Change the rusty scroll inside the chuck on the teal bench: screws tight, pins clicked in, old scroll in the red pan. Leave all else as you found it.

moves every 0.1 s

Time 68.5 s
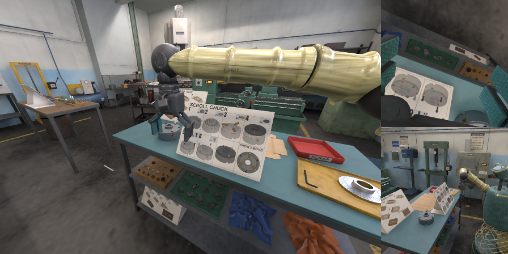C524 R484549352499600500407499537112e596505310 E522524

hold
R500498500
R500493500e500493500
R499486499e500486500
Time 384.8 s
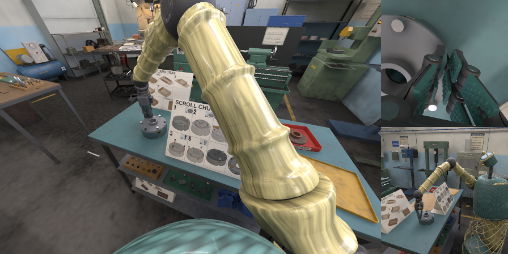C540 R432615423498600501492499600014e499495344 E480540

R501500500501468499500
R501500500501450500500e526506519
R499500499501442500500
R499500500501440500500e530512523
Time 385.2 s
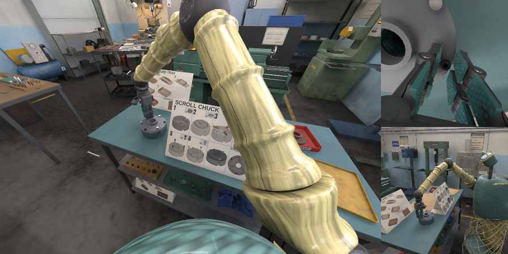C540 R432615423498600501427498568019e508497350 E480540

R499500500501440500500
R500500500501440500500
R500500499501440500500e526517520
R499499499501440500500
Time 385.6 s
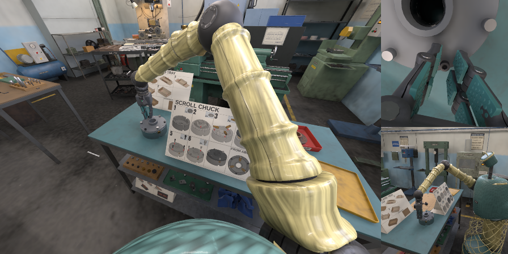C540 R432615423498600501401499484019e520503359 E480540

R500500500501441500500
R500500500501442500500e520519518
R499500499501443500500
R500500500501444500500
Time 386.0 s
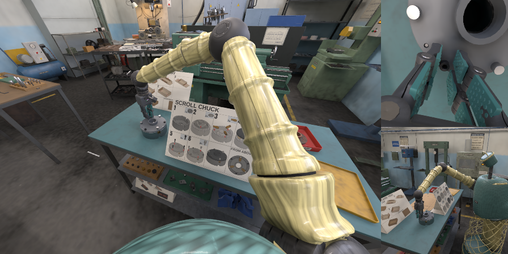C540 R432615423498600501439499421019e529511366 E480540

R500500500501443500500e516520514
R499500500501445500500
R500500500501445500500e513518511
R500500499501446500500
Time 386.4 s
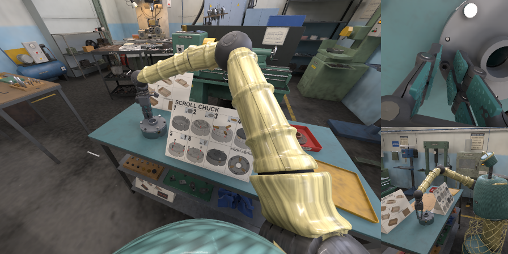C540 R432615423498600500528501404019e535519371 E480540

R499500499501446500500e510518510
R499500500501446500500
R500501500501446500500e509517508
R500500499501445500500
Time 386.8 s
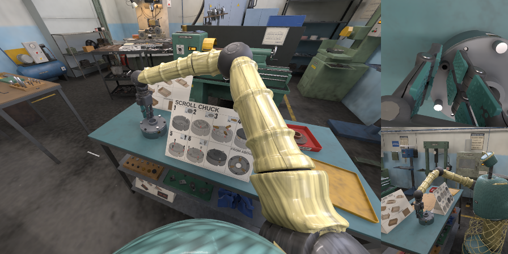C540 R432615423498600500589502455019e539526375 E480540

R500500500501446500500e508516507
R499499500501447500500
R500500500501447500500e506515506
R500500500501449500500
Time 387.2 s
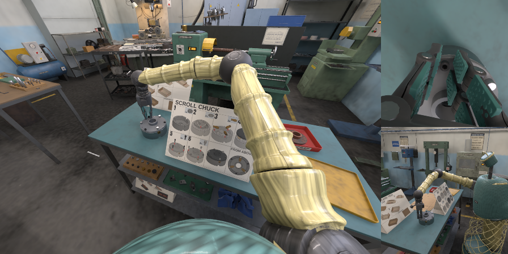C540 R432615423498600500595502532019e542532378 E480540

R500500500501456500500e505512504
R499500499501468500488
R499500499500497500500
R500500499500524500500e498494498
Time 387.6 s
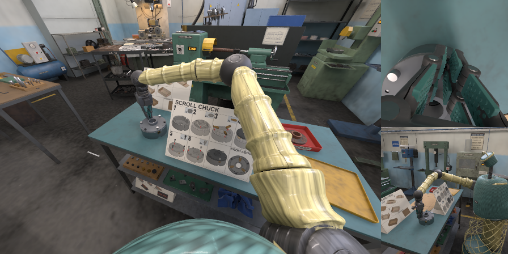C540 R432615423498600500580501560008e543535379 E480540

R500500500500542500500
R500500500499550500500
R500499500499553500497
R500499500499554500500
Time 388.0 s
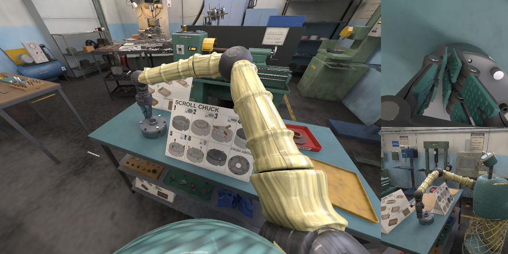C540 R432615423498600500599502485007e540529377 E480540

R500499500499555500500
R500499500499555500500e491483492
R500499500499554500500
R500499500499555500500e490483491
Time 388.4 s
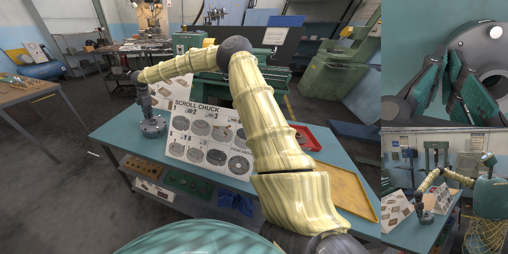C540 R432615423498600500557501418007e537522373 E480540

R500499500499555499500
R500499500499555499500e488484490
R500499500499555500500
R500499500499555500500
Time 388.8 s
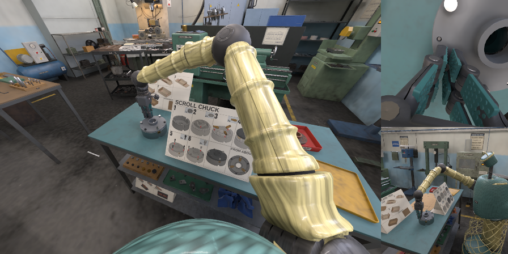C540 R432615423498600500479500402007e531514369 E480540

R500499500499557499500e483482486
R500499500499557499500
R500499500499556500500
R500499500499557500500e480482484
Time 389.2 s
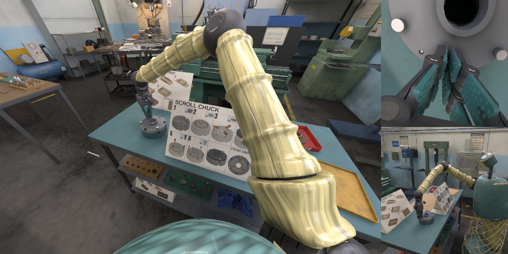C540 R432615423498600500418498442006e524507363 E480540

R501499500499559499500
R501499500499560499500e475484481
R501499500499560499500
R501499500499560499500
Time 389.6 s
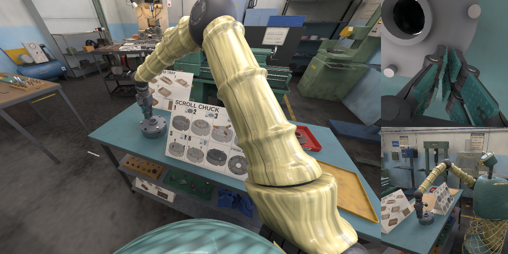C540 R432615423498600500408498538006e514500355 E480540

R501499500499560499500e471488479
R501499500499560499500
R501499500499559499500
R501499500499552499500e473495480
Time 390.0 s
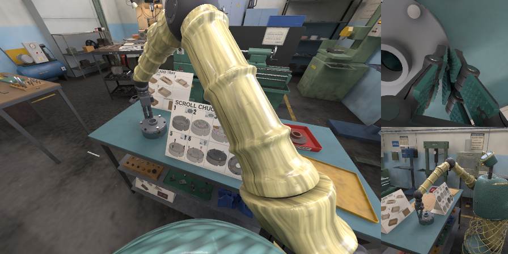C540 R432615423498600500470499595006e501496345 E480540

R501499500500542499500
R502499500500525499500
R502499500500509499500
hold
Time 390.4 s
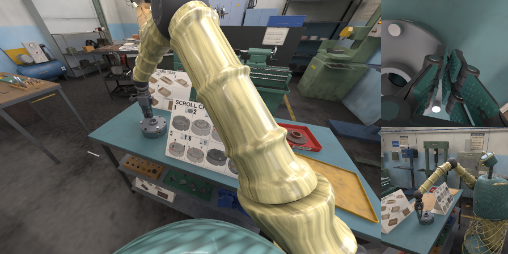C540 R432615423498600500501500600006e495495341 E480540

hold
R500499500500500500500
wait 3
R500500500500500500500
hold
hold
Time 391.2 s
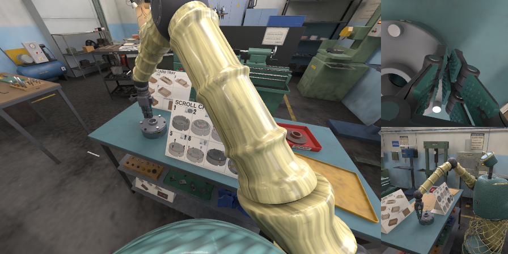C540 R431615423498600500502500600006e495495341 E480540

hold
R501499500501483499513
R501499500501467499500
R501499500501454500500
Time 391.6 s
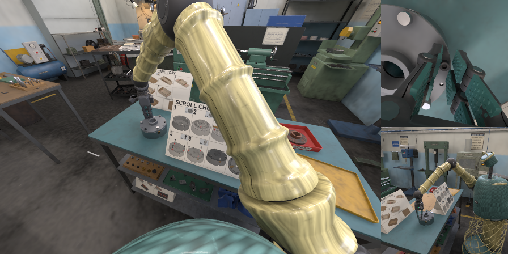C540 R432615423499600501479499598017e498495343 E480540

R501500500501445500500e530506522
R500500500501441500500
R499500500501441500500
R499500499501439500500e529513522
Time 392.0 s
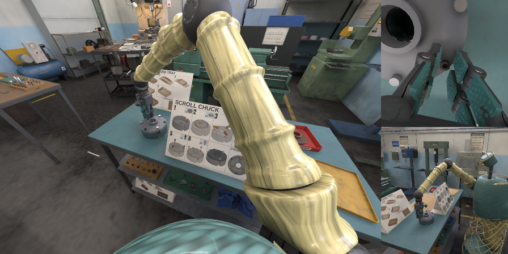C540 R432615423498600501408498538020e510498352 E480540

R500500499501440500500
R500500500500440500500
R500499500501441500500e525517520
R499500500501442500500
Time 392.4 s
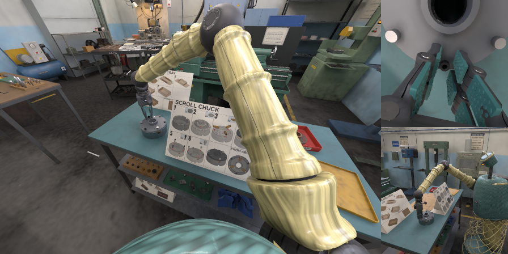C540 R432615423498600501413499451020e521505361 E480540

R500500500501443500500
R500500499501444500500e519519516
R499500499501443500500
R500500500501444500500
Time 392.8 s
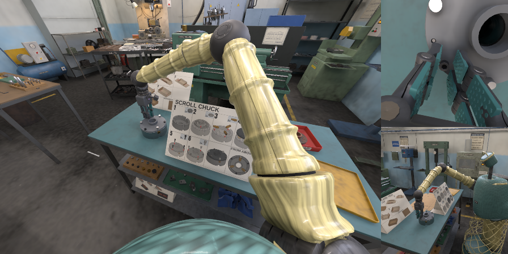C540 R432615423498600501480500402020e530512367 E480540

R500500500501445500500e514518513
R500500500501446500500
R500501500501446500500e512518511
R499500500501446500500
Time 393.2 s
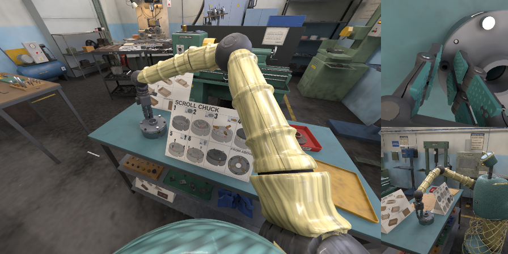C540 R432615423498600500557501418020e535520372 E480540

R499500499501446500500e510517509
R500499499501446500500
R500500499501445500500e509517508
R500500500501446500500
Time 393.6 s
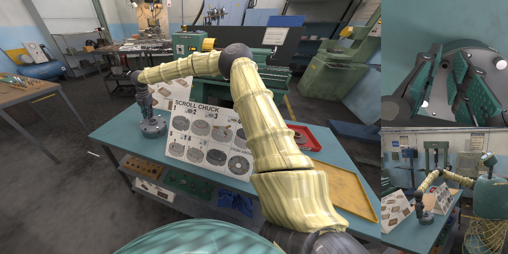C540 R432615423498600500599502485020e539527376 E480540

R500501500501447500500e507517507
R499500500501448500500
R500500500501453500500e505513505
R500499500501460500487
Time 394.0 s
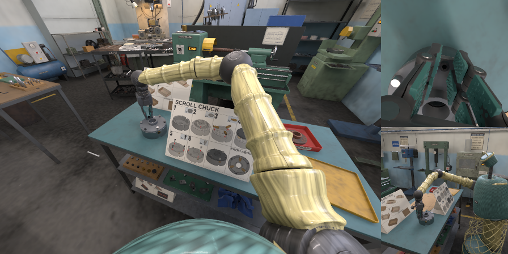C540 R432615423498600500587501549020e542533378 E480540

R500500499500484500500
R499500499500514500500e499498499
R499500500500536500500
R499500500499547500500e490478491
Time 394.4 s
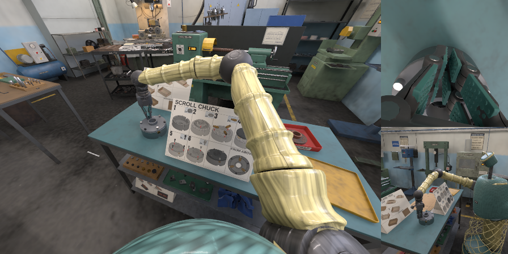C540 R432615423498600501594502533007e541532378 E480540

R499500499499552500500e480460482
R500500500499555500500
R500500500499555500500
R500500500499554500500
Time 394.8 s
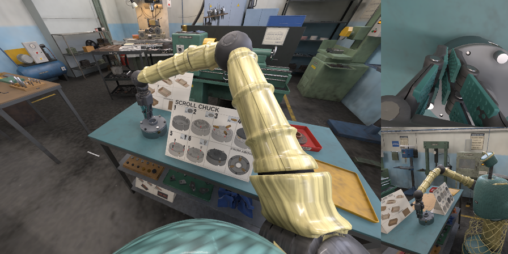C540 R432615423498600500589502454006e535519372 E480540

R500500500499554499500
R500500500499555499500
R500500500499557500500e483482487
R500500500499556500500
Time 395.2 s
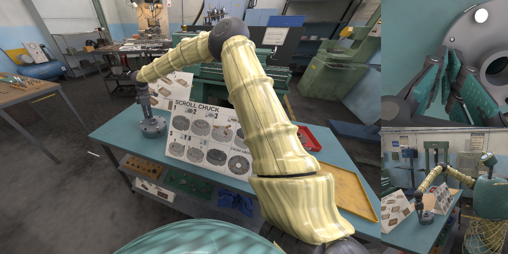C540 R432615423498600500525501403005e528510366 E480540

R500500500499557499500
R500500500499558499500e479483484
R500500500499559499500
R500500500499560500500
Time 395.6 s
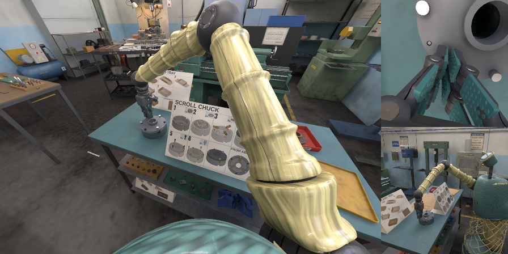C540 R432615423498600500452499412005e519503359 E480540

R500500500499560499500
R500500500499560499500e473487480
R501500500499560499500
R501500500500554500500
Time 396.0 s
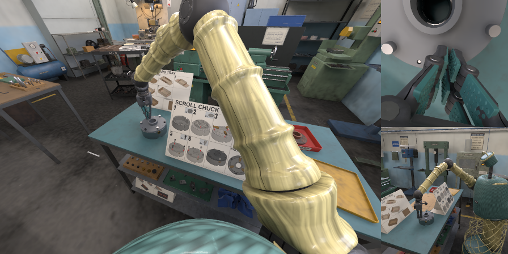C540 R432615423498600500402498483005e508498351 E480540

R501500500500549499500e479494484
R501500500499547499500
R501500500499551499500e477497484
R501500500499556499500
